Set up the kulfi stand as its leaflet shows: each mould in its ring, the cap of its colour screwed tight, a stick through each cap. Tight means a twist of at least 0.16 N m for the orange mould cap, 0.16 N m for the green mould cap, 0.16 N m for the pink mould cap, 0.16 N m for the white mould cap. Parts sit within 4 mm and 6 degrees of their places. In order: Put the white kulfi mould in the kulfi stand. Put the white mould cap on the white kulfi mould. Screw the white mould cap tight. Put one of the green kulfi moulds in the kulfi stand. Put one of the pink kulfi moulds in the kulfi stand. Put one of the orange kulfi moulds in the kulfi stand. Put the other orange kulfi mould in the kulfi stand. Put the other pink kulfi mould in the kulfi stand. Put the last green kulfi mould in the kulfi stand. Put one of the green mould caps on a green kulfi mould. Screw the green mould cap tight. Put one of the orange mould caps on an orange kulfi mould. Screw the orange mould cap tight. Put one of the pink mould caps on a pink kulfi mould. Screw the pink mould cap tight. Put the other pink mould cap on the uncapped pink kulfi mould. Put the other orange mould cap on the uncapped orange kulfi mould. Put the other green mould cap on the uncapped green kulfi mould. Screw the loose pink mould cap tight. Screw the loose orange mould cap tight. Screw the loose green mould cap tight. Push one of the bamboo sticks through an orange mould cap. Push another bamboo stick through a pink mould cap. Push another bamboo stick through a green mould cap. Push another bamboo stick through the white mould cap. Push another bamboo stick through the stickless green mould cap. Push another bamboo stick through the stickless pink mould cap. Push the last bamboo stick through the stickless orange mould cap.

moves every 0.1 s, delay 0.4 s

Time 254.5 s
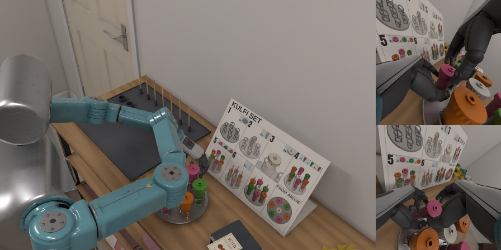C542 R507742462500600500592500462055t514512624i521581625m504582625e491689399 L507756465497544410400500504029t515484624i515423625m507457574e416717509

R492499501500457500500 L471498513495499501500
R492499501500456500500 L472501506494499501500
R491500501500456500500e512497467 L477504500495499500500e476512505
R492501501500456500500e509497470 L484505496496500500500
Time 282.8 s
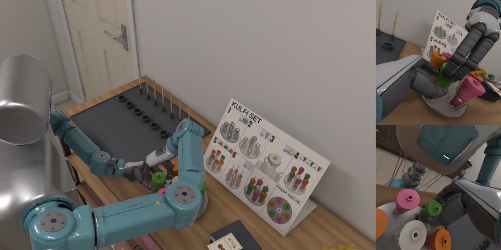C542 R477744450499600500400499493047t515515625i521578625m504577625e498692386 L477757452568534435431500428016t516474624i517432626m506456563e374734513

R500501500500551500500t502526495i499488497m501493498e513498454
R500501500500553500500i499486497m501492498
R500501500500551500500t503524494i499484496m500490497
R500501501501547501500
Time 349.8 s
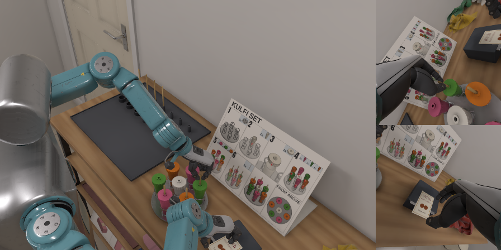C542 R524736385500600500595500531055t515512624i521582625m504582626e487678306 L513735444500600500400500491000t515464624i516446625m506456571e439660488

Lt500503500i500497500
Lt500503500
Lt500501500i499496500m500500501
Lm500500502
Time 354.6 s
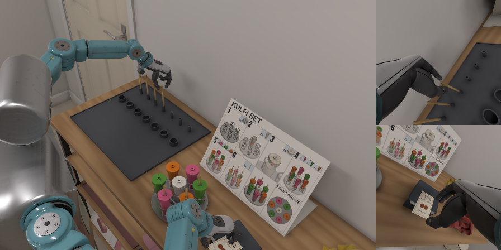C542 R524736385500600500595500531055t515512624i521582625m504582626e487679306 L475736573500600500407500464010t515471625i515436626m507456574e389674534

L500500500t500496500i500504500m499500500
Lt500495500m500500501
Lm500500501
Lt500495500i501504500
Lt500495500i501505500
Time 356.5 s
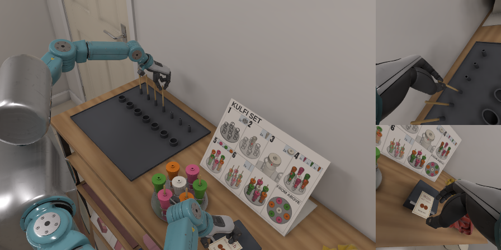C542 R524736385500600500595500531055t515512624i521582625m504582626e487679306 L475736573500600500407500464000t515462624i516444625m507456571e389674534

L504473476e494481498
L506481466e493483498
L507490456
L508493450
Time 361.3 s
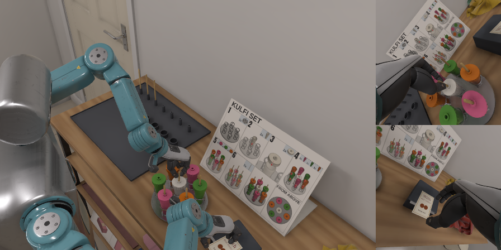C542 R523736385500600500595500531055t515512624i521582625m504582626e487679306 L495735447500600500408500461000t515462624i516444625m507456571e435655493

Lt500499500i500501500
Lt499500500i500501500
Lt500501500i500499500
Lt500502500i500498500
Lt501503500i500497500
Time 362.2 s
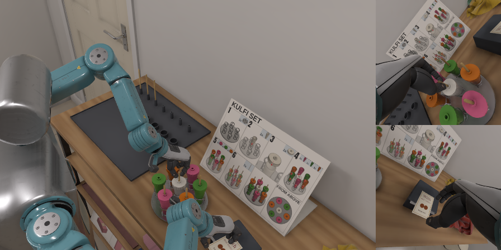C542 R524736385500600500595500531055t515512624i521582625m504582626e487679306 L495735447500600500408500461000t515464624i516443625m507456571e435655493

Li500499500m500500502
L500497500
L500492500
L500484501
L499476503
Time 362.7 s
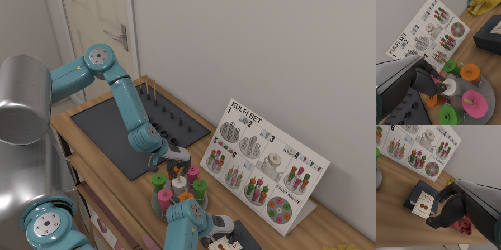C542 R524736385500600500595500531055t515512624i521582625m504582626e487679306 L495735447500600500408500461004t515467624i515440625m507456573e435655493

L497473510500499500500e488483508
L496475520e484483514
L493483533500499500500t500506500i499494500e479489524
L491493544t500508500i499492500e476497531
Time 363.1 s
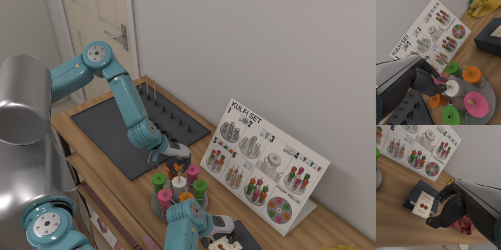C542 R524736385500600500595500531055t515512624i521582625m504582626e487679306 L495730448500600500408500461004t515467624i516439625m507456574e434654493

L489501551500498501500e473501534
L489503554e470503534
L488504555500498500500i500499500e468504532
L488504556
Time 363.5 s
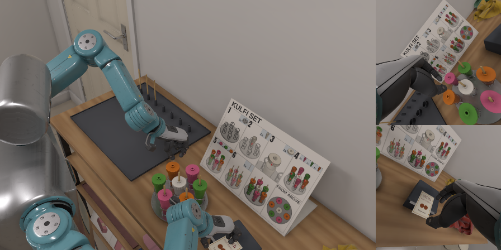C542 R523736385500600500595500531055t515512624i521582625m504582626e487678306 L493722458501600500408501460008t515469624i515437625m507456574e428647500

L488504556501499500500
L488505556501498500500
L488505555e468508520
L489504555500498500500e468512519
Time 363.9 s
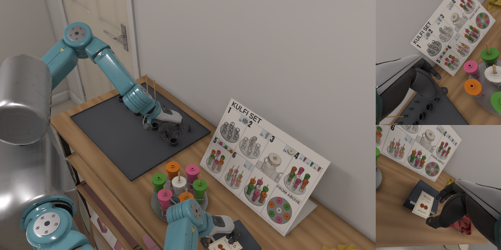C542 R524736385500600500595500531055t515512624i521582625m504582626e487679306 L488723481500600499410500457016t515475624i515432625m507456574e415648514

L489503555500498500500e468519519
L488505556500498501500e470519516
L488504555500498500500e473512511
L488504555e476513509
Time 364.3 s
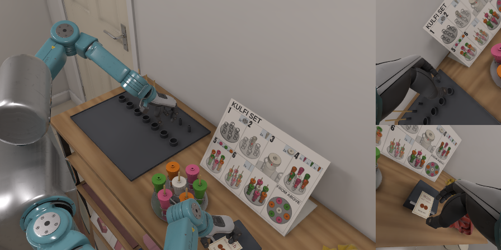C542 R524736385500600500595500531055t515512624i521582625m504582626e487679306 L483725505501600500410501456016t515475624i515432625m507456574e400653525

L488504555501498500500e480517508
L488505556
L488504556500498500500
L488503555
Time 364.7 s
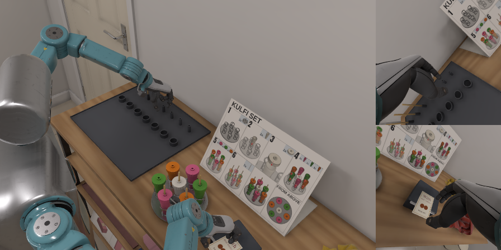C542 R524736386500600500595500531055t515512624i521582625m504582626e487679306 L478726528500600500412500453016t515475624i515432625m507456574e388659532

L488504555500498500500
L489505555e503506501
L490504552501499500500
L490503546501499500500
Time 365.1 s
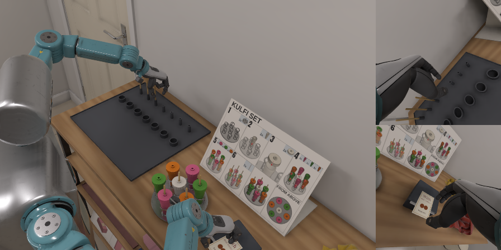C542 R524736386500600500595500531055t515512624i521582625m504582626e487679306 L472728552500600499413500451016t515475624i515432625m507456574e380666535

L492503536501499500500
L495501525501499500500
L498501514
L499501505
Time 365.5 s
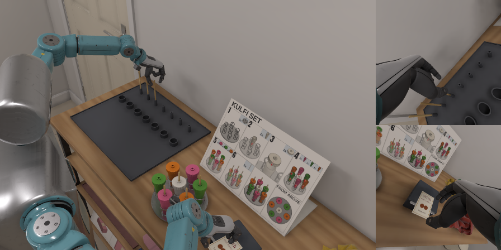C542 R523736385500600500595500531055t515512624i521582625m504582626e487678306 L467730575500600499414499449016t515475624i515432625m507456574e380669535

hold
hold
L500503500
L500508500t500497500i500503500
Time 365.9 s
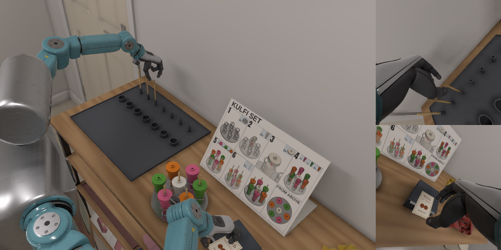C542 R523736385500600500595500531055t515512624i521582625m504582626e487678306 L465731584500600500414500448016t515475624i515432625m507456574e384672535

L500513500t500495500i500505500
L501515499t500495500i500505500
L500512499t500496500i500505500
L500508500i500503499m500500499
Lt500498499i500503499m500500498
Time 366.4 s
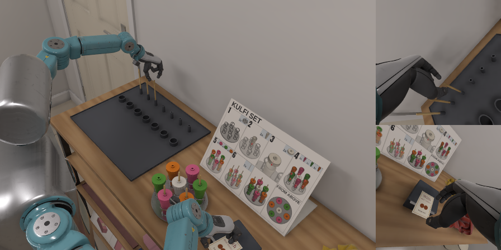C542 R524736385500600500595500531055t515512624i521582625m504582626e487678306 L465732584500600500414500448015t515474624i515432625m507456574e384673535

L500501500t500501500i500501500m499500500
Lt500499500i500502500m500500499
Li500500501m500500501
Lt500496500i500504500m500500501
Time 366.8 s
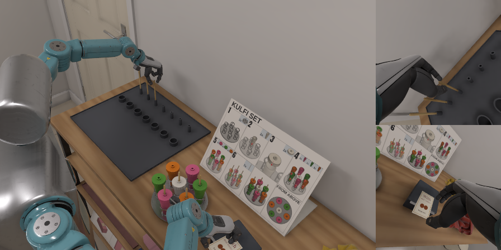C542 R524736385500600500595500531055t515512624i521582625m504582626e487678306 L465737584500600500414500448007t515469624i515438625m507456574e384675535

Lt500496500
Lt500496500i501505500
Lt500496500i501505500
Lt500496500
Lt500496500i501505500
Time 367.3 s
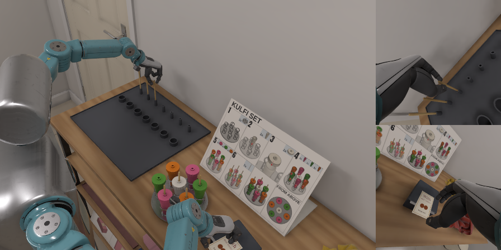C542 R524736385500600500595500531055t515512624i521582625m504582626e487678306 L465738584500600500414500448003t515467624i516441626m506456574e384675535

Lt500498499i500503499m500500499
L500501500i500503498m500500498
Li500503498m500500497
hold
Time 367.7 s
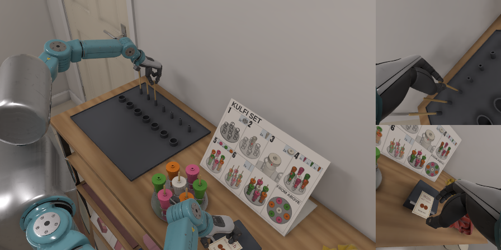C542 R524736385500600500595500531055t515512624i521582625m504582626e487678306 L465737584500600500414500448000t515463625i516445626m506456574e384675535

hold
hold
L500494500
L500487500
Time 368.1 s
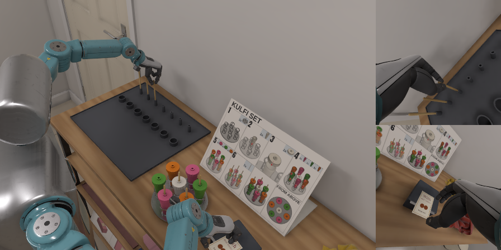C542 R524736385500600500595500531055t515512624i521582625m504582626e487678306 L465738584500600500414500448000t515464624i516446625m506456572e384675535

L500477500
L500470498e496485499
L501465493e495481499
L501466485
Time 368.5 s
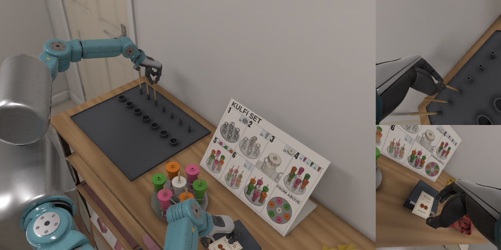C542 R524736386500600500595500531055t515512624i521582625m504582626e487678306 L465736584500600500414500448000t515464624i516446625m506456571e384675535

L502473472
L503482461
L505490452
L505494447
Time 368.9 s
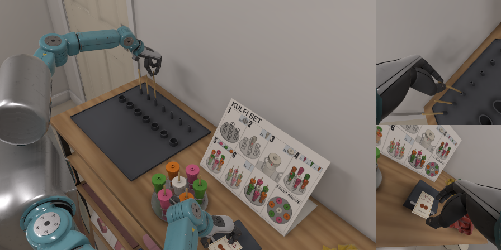C542 R524736385500600500595500531055t515512624i521582625m504582626e487679306 L466723582500600500414500448000t515464624i516446625m506456571e383669535

L505496444499501500500e492490498
L505496443
L505496443
L506496443
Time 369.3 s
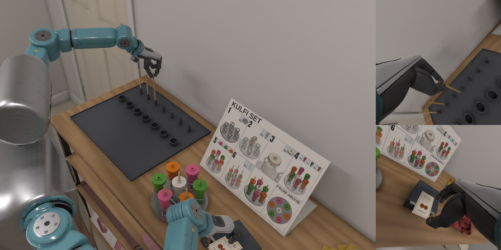C542 R523736385500600500595500531055t515512624i521582625m504582626e487678306 L467716564500600501414500448000t515464624i516446625m506456571e376664535

L505497444500501500500
L505496444e515487495
L505496444e520484493
L506496443e525484491
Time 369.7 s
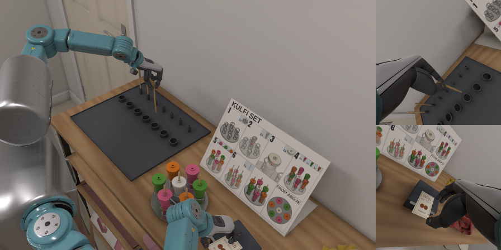C542 R524736385500600500595500531055t515512624i521582625m504582626e487679306 L469714540500600500414500449000t515464624i516446625m506456571e375661534

L506497443e528485489
L505496444499501501500e530484486
L505496444e532483483
L505496443
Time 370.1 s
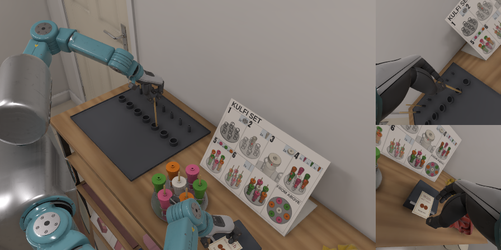C542 R523736385500600500595500531055t515512624i521582625m504582626e487678306 L472713516500600501414501449000t515464624i516446625m506456571e381655532

L505496443
L505496444
L505496444500501500500e536485468
L505496445e534486465
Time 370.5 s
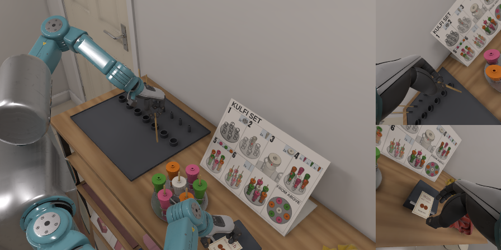C542 R523736386500600500595500531055t515512624i521582625m504582626e487678306 L474711492500600500413500450000t515464624i516446625m506456571e394649526

L505496450e529488466
L504497457
L502498470499501500500
L502499481
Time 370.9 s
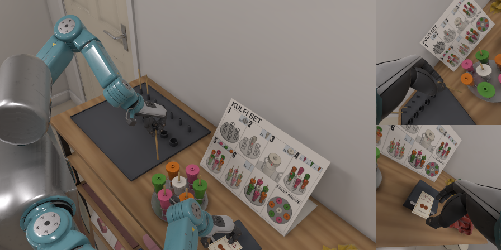C542 R524736386500600500595500531055t515512624i521582625m504582626e487678306 L476709468500600501413500451000t515464624i516446625m506456571e410643514

L501499491
hold
L500500500
hold
